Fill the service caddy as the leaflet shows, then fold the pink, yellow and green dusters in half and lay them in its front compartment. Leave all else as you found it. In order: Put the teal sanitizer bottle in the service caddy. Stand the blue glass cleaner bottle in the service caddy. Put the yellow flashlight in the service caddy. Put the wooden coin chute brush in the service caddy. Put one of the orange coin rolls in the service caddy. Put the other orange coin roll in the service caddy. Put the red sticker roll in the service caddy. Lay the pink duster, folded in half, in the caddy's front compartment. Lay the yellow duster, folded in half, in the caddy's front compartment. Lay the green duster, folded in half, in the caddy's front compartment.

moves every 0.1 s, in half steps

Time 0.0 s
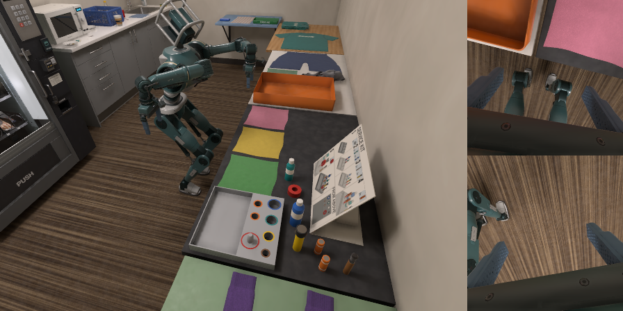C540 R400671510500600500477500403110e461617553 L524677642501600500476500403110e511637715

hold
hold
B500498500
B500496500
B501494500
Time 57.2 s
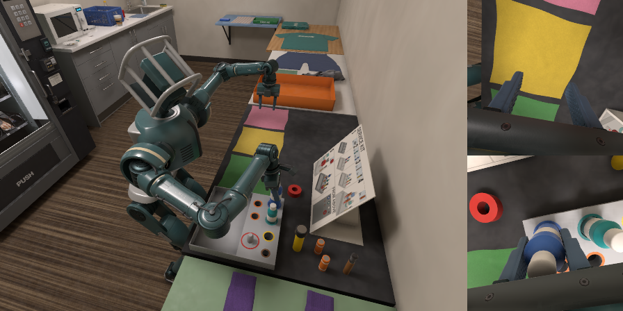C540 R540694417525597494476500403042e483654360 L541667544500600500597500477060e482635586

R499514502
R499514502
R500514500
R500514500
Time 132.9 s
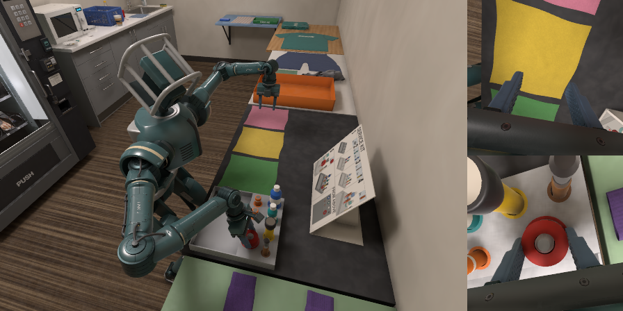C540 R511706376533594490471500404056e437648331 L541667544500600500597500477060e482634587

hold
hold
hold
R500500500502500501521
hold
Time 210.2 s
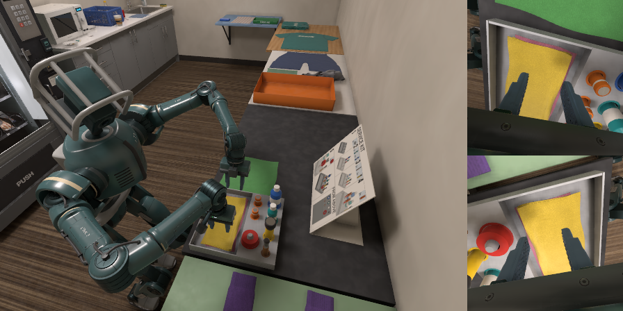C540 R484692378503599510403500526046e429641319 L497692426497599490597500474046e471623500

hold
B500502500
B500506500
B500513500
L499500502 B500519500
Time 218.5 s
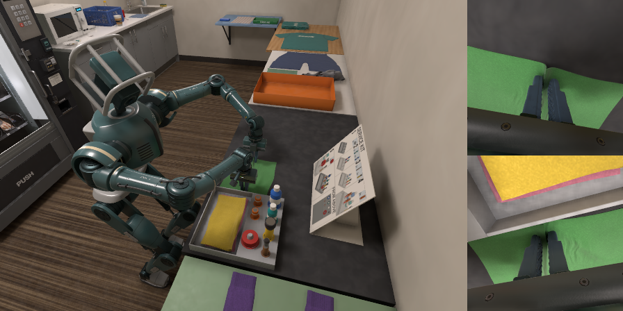C540 R508717447504599510404501528010e455654386 L522716494498599490596499472010e476638554

L500504500500500500500
hold
R498504499499500502497 L499504502500500500497
hold
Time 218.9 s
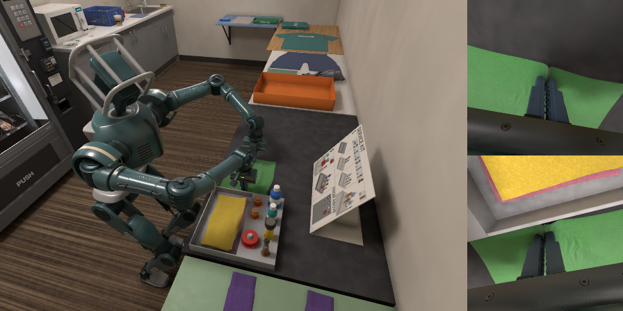C540 R508717447504599510404501528005e455653386 L522716494498599490596499472004e476638554

L499504502500500500504
hold
R498504499500500500495 L499504502502500501495
hold
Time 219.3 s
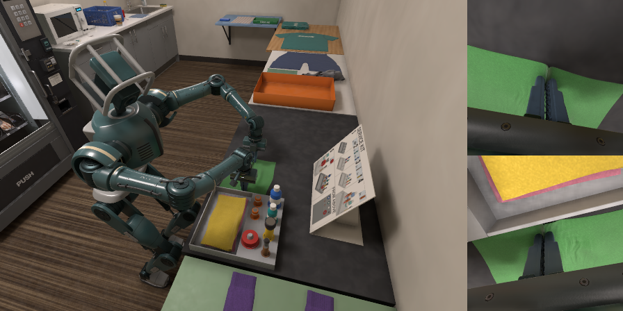C540 R508717447505599510404502528002e455653386 L522716494498599490596499472002e476638554

hold
hold
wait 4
R501504498499500502510
R506504499499500502514
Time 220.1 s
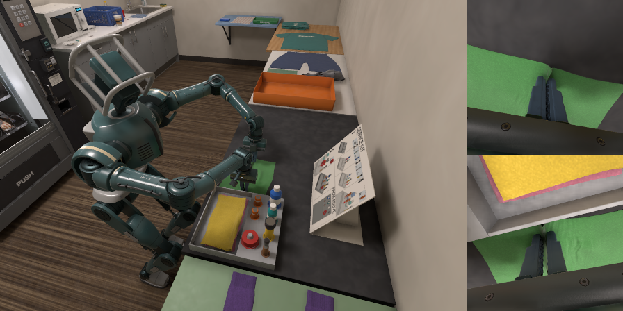C540 R508717446505599510404502528012e455653386 L522716494498600490596499472002e476638554

R507504498
R507504498502500501509
R510504497
R508506499500500500507
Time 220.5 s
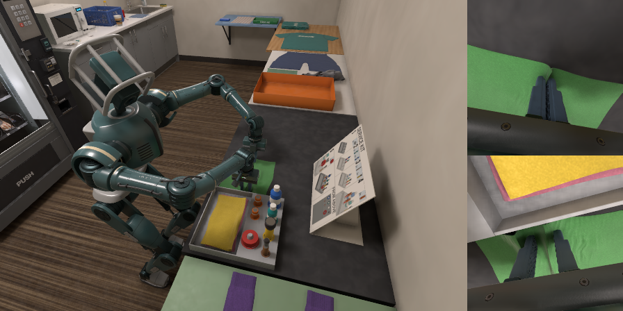C540 R510717446504599510404501528029e455654387 L522716494498600490596499472002e476638554

R511504498
R508504499
hold
R504500498
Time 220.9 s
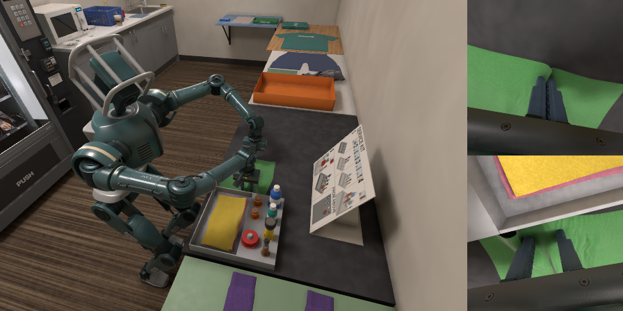C540 R511717446504599510404501528031e456654387 L522716494498600490596499472002e476638554

R503494500
R503488500
R502488501
hold
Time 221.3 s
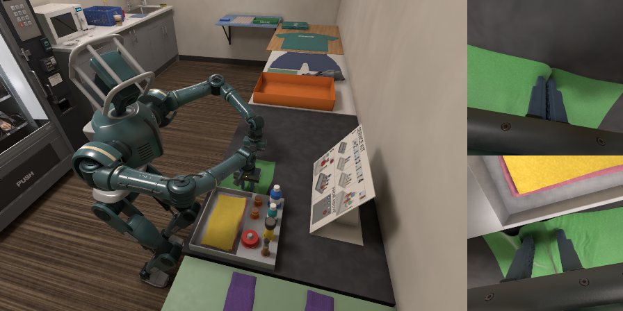C540 R511715446504599510404501528031e456653387 L522716494498600490596499472002e476638554

hold
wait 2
R493500502500500500510
R488498503500500500519
R486498502
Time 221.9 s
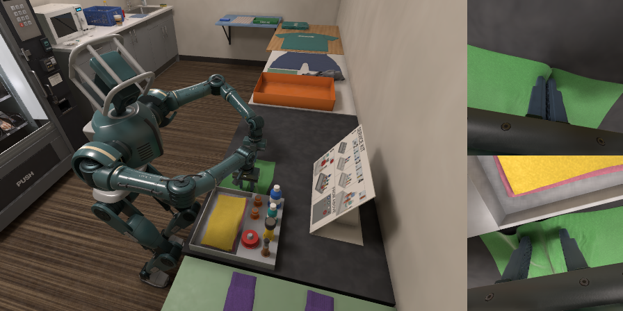C540 R510715446504599510404501528043e455653387 L522716494498600490596499472002e476638554

R489500502
R494502501
R497506500
R499510502
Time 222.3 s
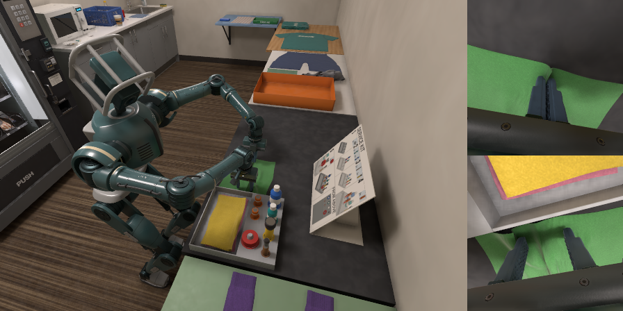C540 R508715446505599510404502528050e455653386 L522716494498600490596499472002e476638554

R500512500
R500510500
R500510500
hold
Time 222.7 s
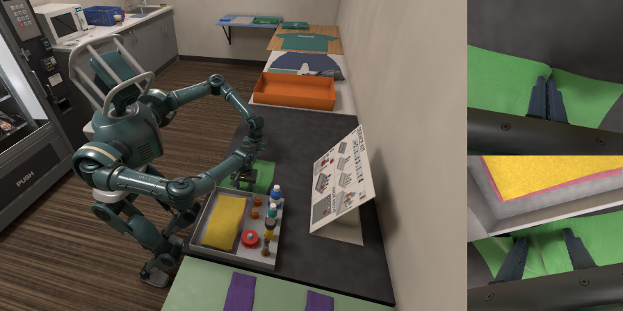C540 R508717447504599510404501528050e455654386 L522716494498600490596499472002e476638554

R500506500499500502493
hold
R501506498500500500500
hold
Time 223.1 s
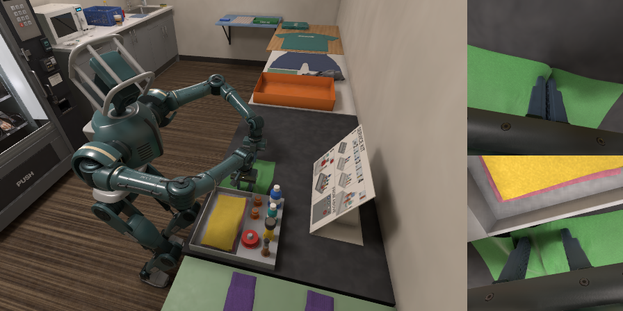C540 R508717447504599510404501528044e455654386 L522716494498600490596499472002e476638554

hold
R501506498500500500496
hold
R501506498500500500495
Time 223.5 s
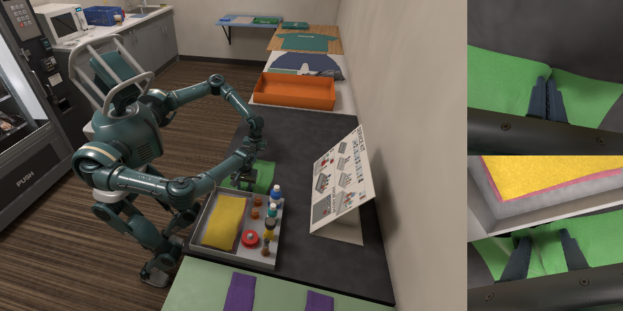C540 R508717447504599510404501528040e455654386 L522716494498600490596499472002e476638554

hold
R501506498500500500495
hold
R500506500500500500495
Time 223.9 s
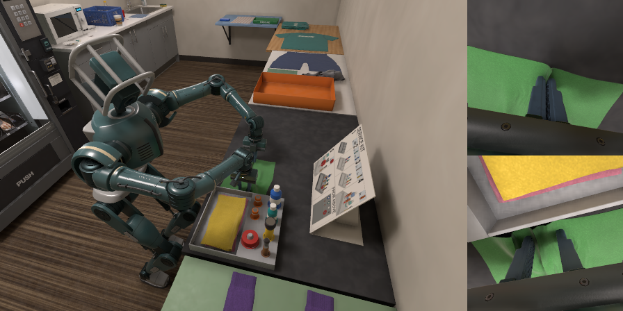C540 R508717447504599510404501528031e455654386 L522716494498600490596499472002e476638554

hold
hold
R501506498498500499495
hold
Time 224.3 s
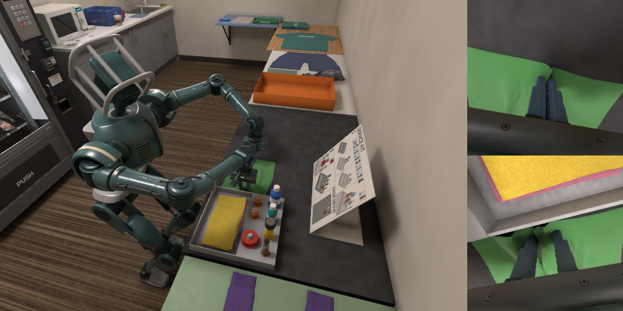C540 R508717447504599510404501528023e455654386 L522716494498600490596499472002e476638554

hold
R503506500500500500495
hold
hold
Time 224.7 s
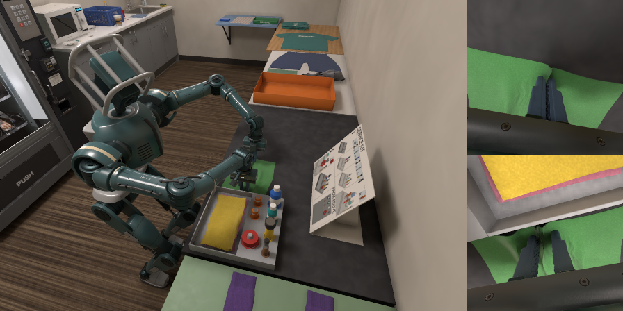C540 R508717447504599510404501528018e455654386 L522716494498600490596499472002e476638554

hold
R501506498500500500495
hold
hold
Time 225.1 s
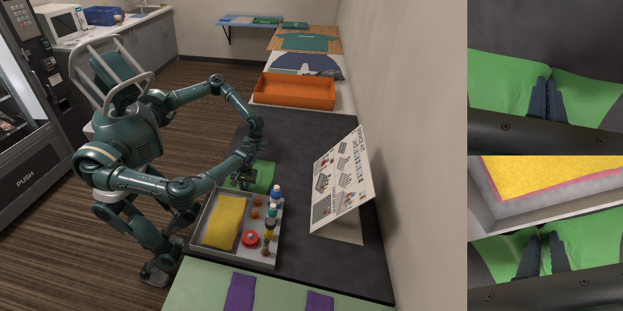C540 R508717447504599510404501528014e455654386 L522716494498600490596499472002e476638554

R501506498500500500495
hold
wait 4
R500500500500500500504 L500502500
hold
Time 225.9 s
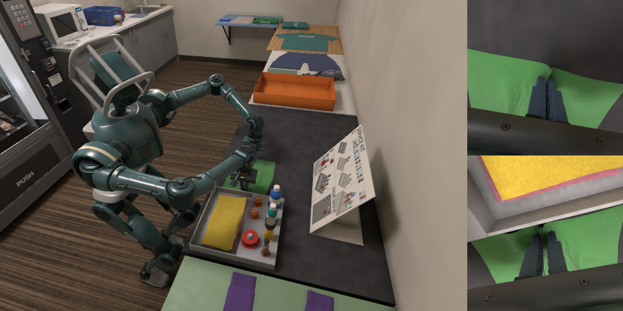C540 R508717447504599511404501528008e455654386 L522716494498600490596499472002e476638554

hold
R502502501500500500497
hold
R500502500
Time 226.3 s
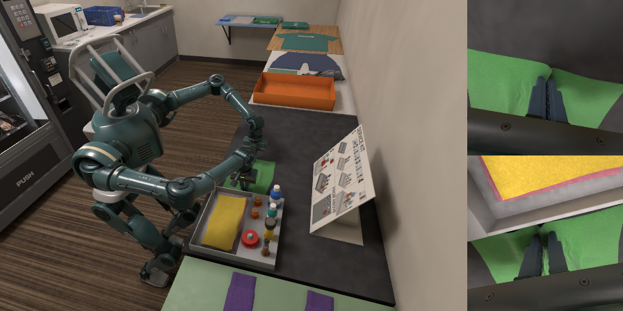C540 R508717447504599511404501528009e455654386 L522716494498600490596499472002e476638554

R500504500500500500503
R500504500500500500497
R500504500500500500497
hold
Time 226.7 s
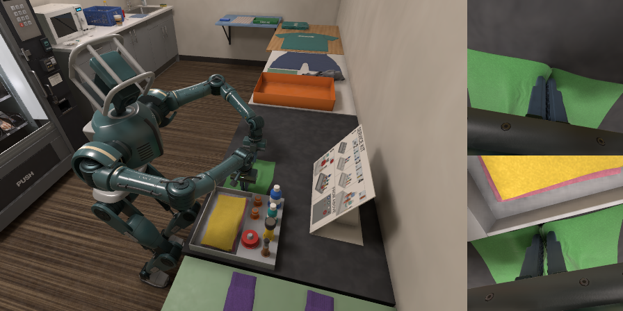C540 R508717447504599511404501528006e455654386 L522716494498600490596499472002e476638554

hold
R501504498500500500495
hold
hold
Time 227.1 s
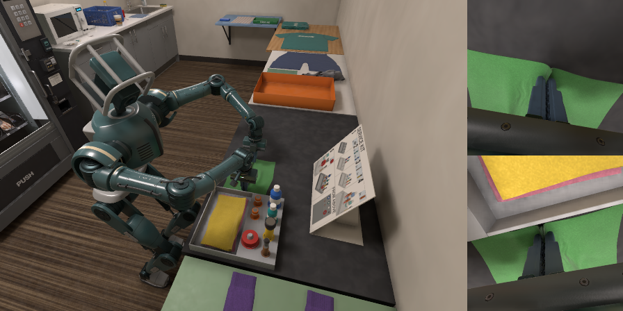C540 R508717447504599511404501528003e455654386 L522716494498600490596499472002e476638554

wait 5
R500498500 L500496500
R500492500 L500488500
R500484500 L503480500
R498476499 L502474501
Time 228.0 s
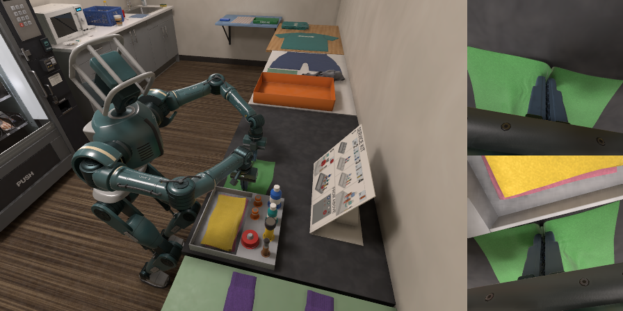C540 R508715447504599511404501528003e455653385 L522714494498600490596499472002e476637554

R498470499499500502500 L500470500
R500464500 L500466500
R500458500 L500458500
R500454500 L499454502
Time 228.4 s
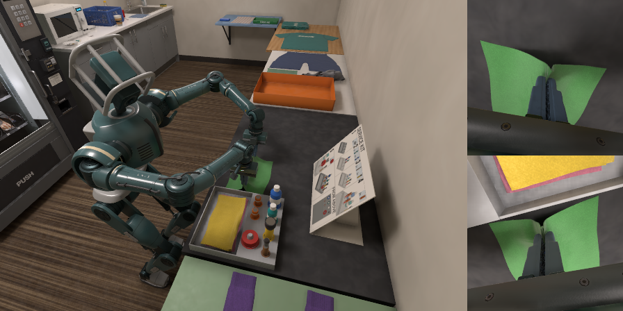C540 R508706447504599510404501528003e455649385 L522705495498600490596499472002e475634555

R498452499 L499452502
R497452500499500502500 L497452500
R496450502 L496452499
R493452502 L494452501
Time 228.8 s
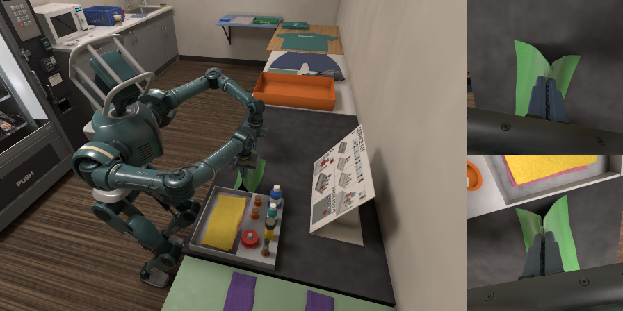C540 R507696447503599510404500528003e455643385 L521695495498600490596499472002e473630556

R493452500 L493450502e492474501
R493452500 L490452503
R486454502 L483456502
R476460502500498500500 L476462502
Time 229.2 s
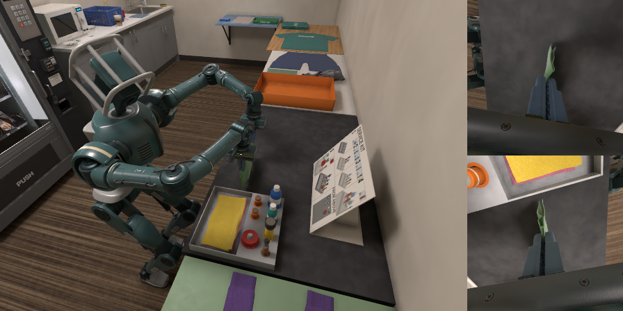C540 R504685447503599510404500528003e454638385 L518684495498600490596499472002e471626558

R466468502 L466470502
R459478502 L456480502
R454486501 L453488502
R453490500 L452490501
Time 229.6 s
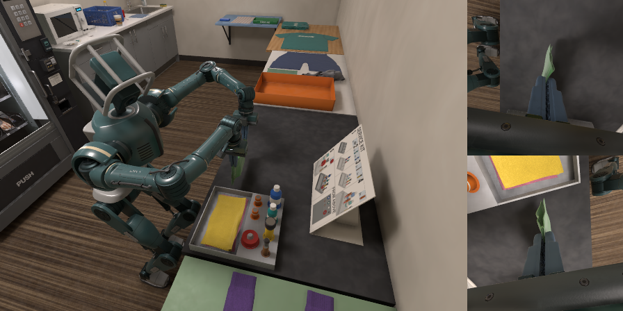C540 R497681447504599510404501528003e452635380 L510680496498600490596499472002e467624562

R452490501500498503500 L452490501500498503500
R452490501 L453492502
R452492501 L453492502
R452492501 L452490501e480492520
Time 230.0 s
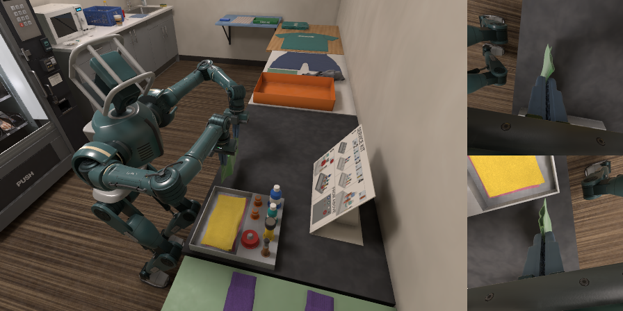C540 R485679448503599510404500527003e450634376 L498678496497600490596500473002e463624567

R452490501500498500500 L452490501500498500500
R452490501 L453492502
R452490501 L452492501
R456492502 L454492501
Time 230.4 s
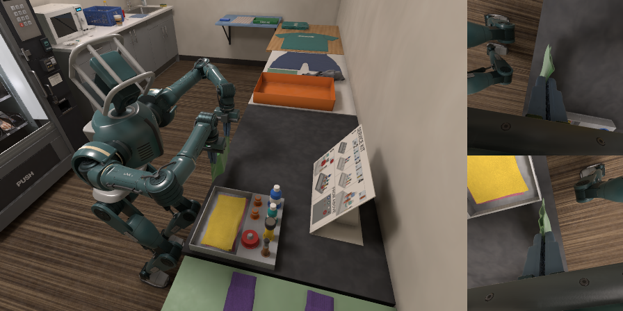C540 R474676448503599510404500526003e448632372 L487676497498600490597500474002e459623571

R473496500 L472494501
hold
R500500500
hold
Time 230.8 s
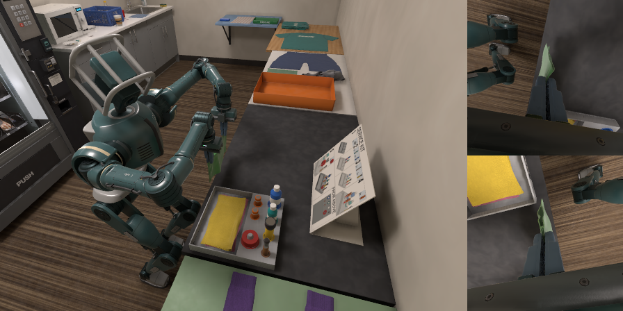C540 R472676448503599510404500526003e448632371 L485675497497600490597500474002e458623572

hold
R482496494 L480496493
R465494484500498500500 L464494485
R463494470 L463494472
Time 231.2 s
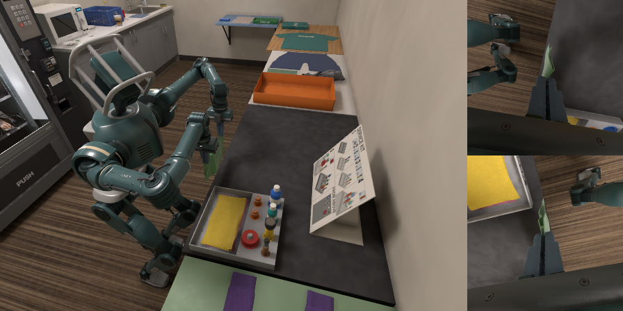C540 R468675447503599510403500526003e446631369 L481675496498600490597500474002e458622572

R476496459 L474496461500498500500e514476475
R485500454499500502500 L484500455e518472466
R486500452 L488500453
R486500452 L488500453
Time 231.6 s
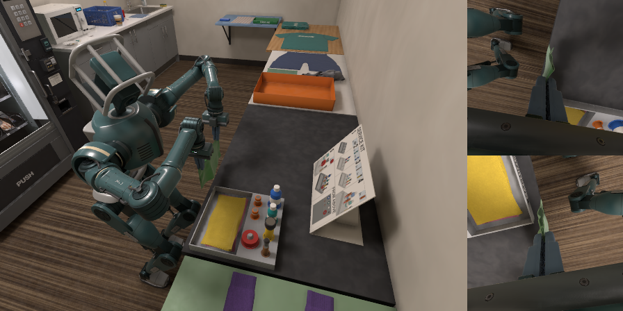C540 R463675436503599510403500526003e441632360 L476674485498600490597500475002e462617565

R489500452e467500460 L488500453
R489500452 L489500452
R489500452 L489500452
R488500453 L488500453
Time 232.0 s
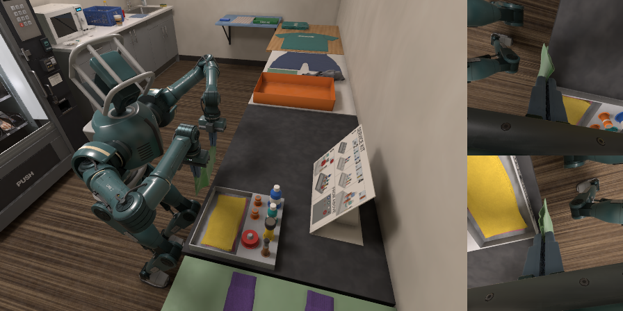C540 R461675425502599510403500526003e433633352 L473674474498600490597500475002e467614556

R488500453 L489500454
R488500453 L490500453
R489500452 L489500454e512482454
R489500452 L488500453
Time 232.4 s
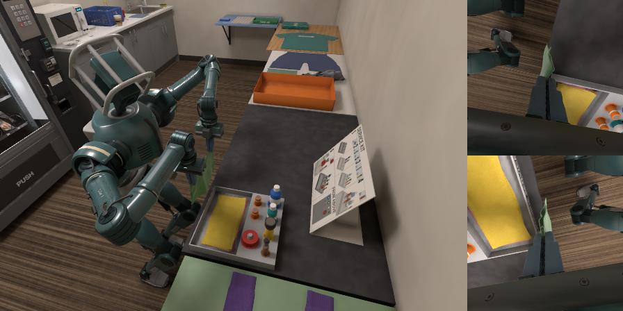C540 R458675415502599510403499525003e424635344 L471674464498600490597500475002e470610545

R488500453498500499500 L488498453
R488502453 L489500452
R489500452 L490500453
R489500452 L488500453
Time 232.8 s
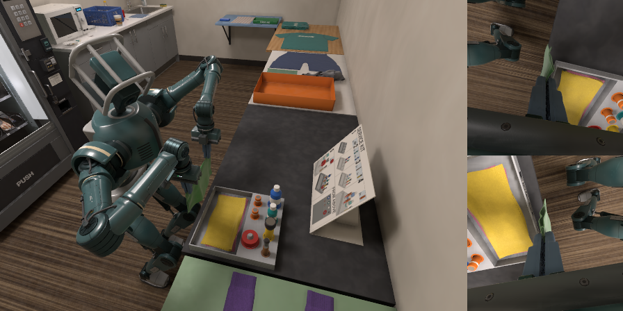C540 R455675405503599510403500526003e415638338 L468674453498599490597500475002e472608534

R489500452 L488500453
R488500453 L489500454
R489500454 L489500454e499490452
R491500458 L491500458
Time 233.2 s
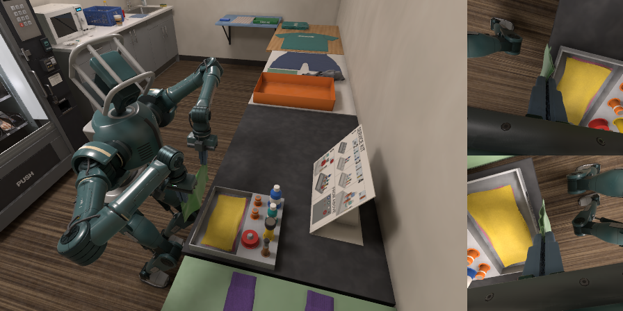C540 R452675394502599510403500525003e405640334 L465674443498600490597500475002e473607524

R490500463 L492498464
R493500470 L493500470
R494500475 L494500475
R494500481 L496500482
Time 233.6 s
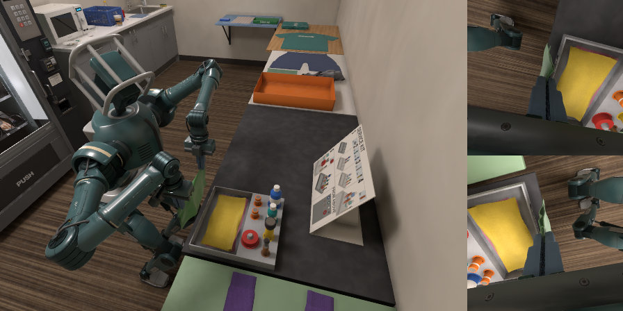C540 R451675388502599510403500525003e398641332 L464674437498599490597500475002e473606516

R497500488 L497500488
R499500494
hold
hold
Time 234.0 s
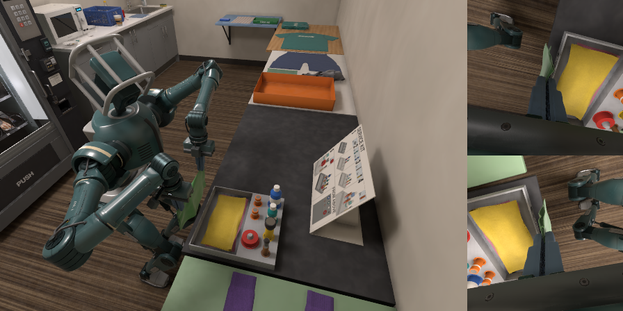C540 R450675387502599510403500526003e397642332 L463674435498599490597500475002e473606515

hold
hold
hold
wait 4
R501506498 L500506500
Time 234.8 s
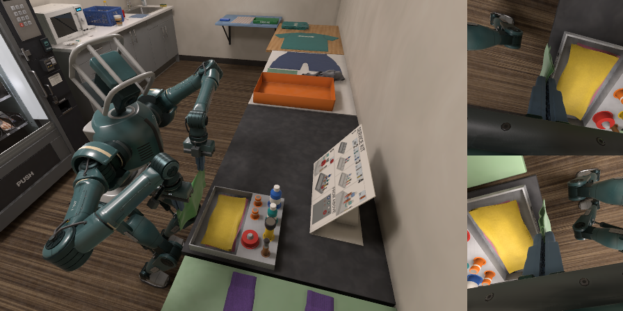C540 R450675387502599510403500526003e397642332 L463674435498599490597500474002e473606515

R501512498 L503512500
R503518500 L503518500
R504522498 L503522500
R507526498e494500498 L508526499
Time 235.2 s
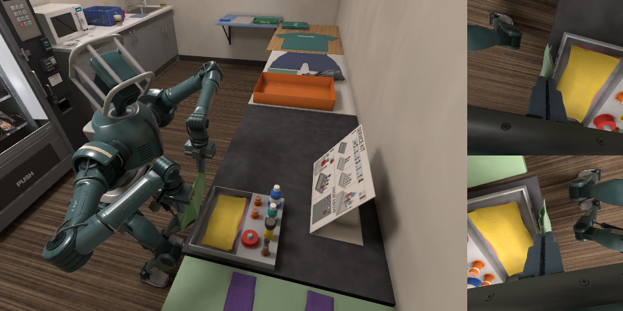C540 R451679387502599510403499525003e396643331 L464678435498599490597500474002e474608514

R514528495 L515528496
R522522494 L521524496
R528516493 L528516493
R532512491 L533512492
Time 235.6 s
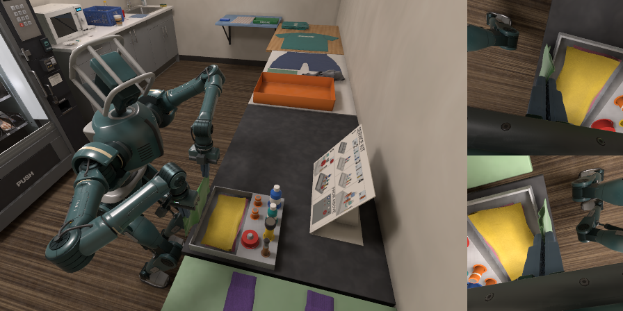C540 R455684386502599510403499525003e398643332 L468683434497599490597500475002e476612513

R533512492 L533512492e504506491
R533512492 L530514493
R532512491 L530512493
R532514491 L530514493
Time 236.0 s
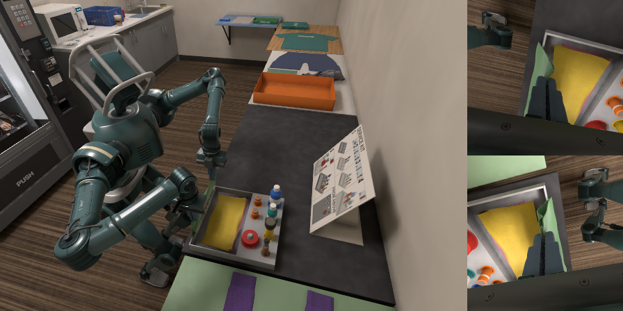C540 R462686384502599510403499525003e402644333 L474685433497599490597500474002e477614511

R532516491 L532516494
R529518492 L530518493
R529518492 L530518493
R529516492 L530516493
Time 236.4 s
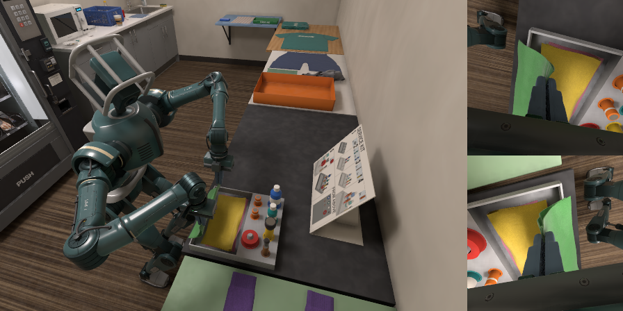C540 R468690382502599510403499525003e406645334 L481689431497599490597500474002e478618509

R530516493 L530516493
R529518492 L528518493
R528518493 L528520493
R528520493 L528522493
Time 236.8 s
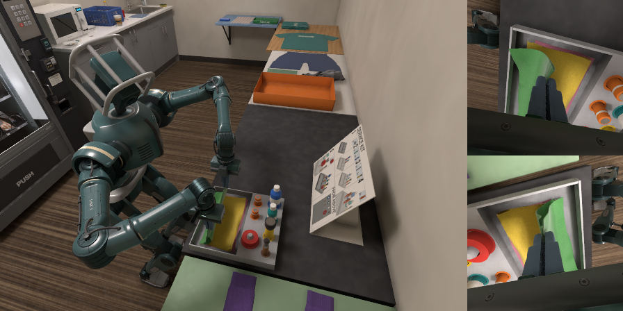C540 R476694380502599510403499525003e410647336 L488693429497599490597500474002e480622507

R528522493 L528522493
R527522490 L528522493
R527522490 L528522493
R528522493 L526522495
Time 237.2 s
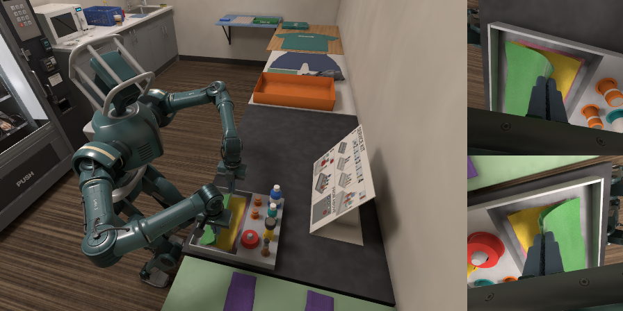C540 R482699379502599510403499525003e414649337 L495698427497599490597500474002e481626504

R526522495 L526522495
R525522494 L526522495
R523524492 L525524494
R523526492 L524526495
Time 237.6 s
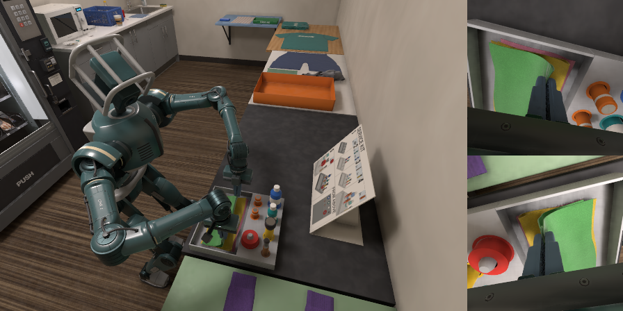C540 R487704377502599510403499525003e418651339 L500703426497599490597500474002e481631502

R522526494 L521528496
R516524495 L518524496
R511520496 L512520497
R507516498 L508516499
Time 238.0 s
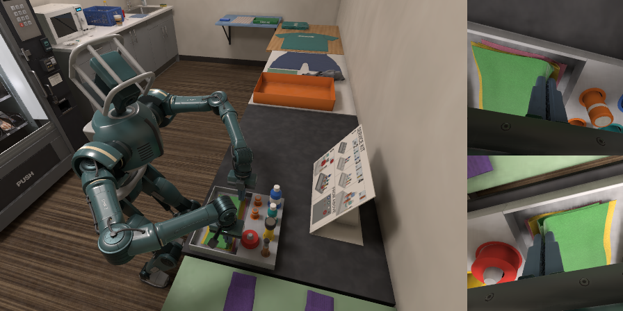C540 R491709376502599510403499525003e421653341 L504708425497599490597500474002e482635499

R506512499 L506512499
hold
hold
hold
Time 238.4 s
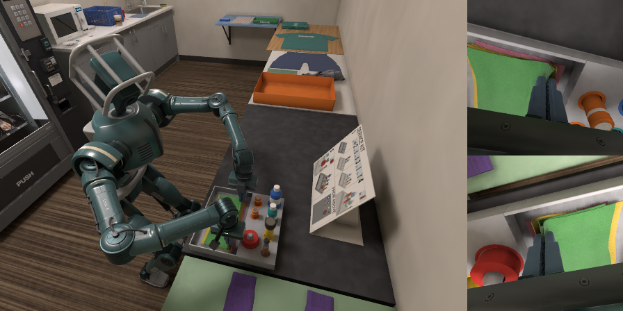C540 R492711376502599510403499525003e421653341 L505710424498599490597500475002e482636499

hold
R501500498501502498510 L502500501500500500510
R504500498501502498518 L504500501500500500519
R504500498500500500500 L506500499
R504500501
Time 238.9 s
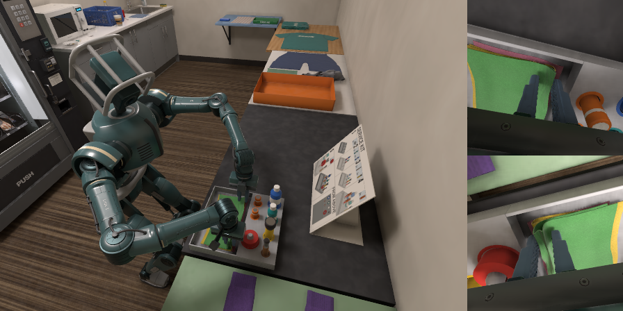C540 R492711376503599510403500526020e421653341 L505710425498599490597500475018e482637499

R504498501 L502498497
R503496500 L504496498
R504490498 L503490500
R504484498 L503484500
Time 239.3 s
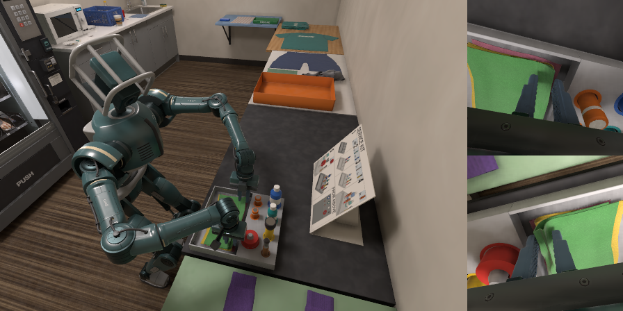C540 R493710376503599510403500526021e422653342 L506709424498599490597500474021e482636498

R503478500 L503478500
R500474500 L500474500
R497474500 L497474500
R494472501500500500512 L494474501500500500512
